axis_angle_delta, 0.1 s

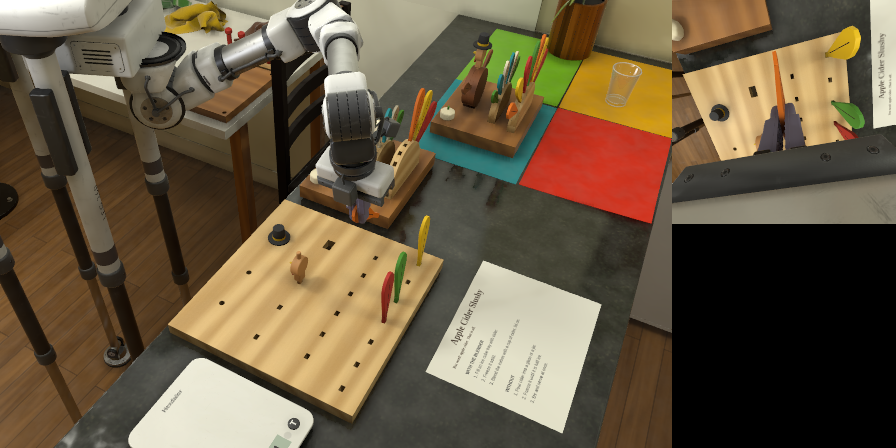R 662 -287 153, 9 20 -98, 92 -39 0, 5. Base. Camera 691 -1056 844, -6 73 -68, 99 10 2

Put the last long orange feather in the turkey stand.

position: 0.4 5.7 -0.6; rotation: 0.93 -0.37 0.00 7.9; gripper: 0.0
base: 0.0 0.0 0.0
